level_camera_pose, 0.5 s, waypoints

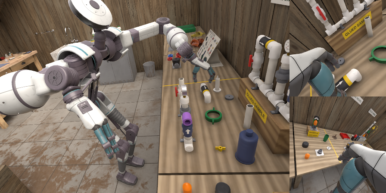R -221 419 438, 1 100 0, 61 -1 -79, 119, tips 21 -14 152, 30 130 154, 6 130 155. L 307 608 1097, -1 100 -1, -96 -1 28, 75, tips 21 -10 153, 34 -106 154, 9 -105 154. Base. Camera 757, -9 52 85, 98 18 0
R445605360501600500561499421119t500500500i500500500m500500500 L577652524499600499404499528075t500500500i500500500m500500500 B500500500

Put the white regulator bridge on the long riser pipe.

R445605359 L583660528500600500400500508075
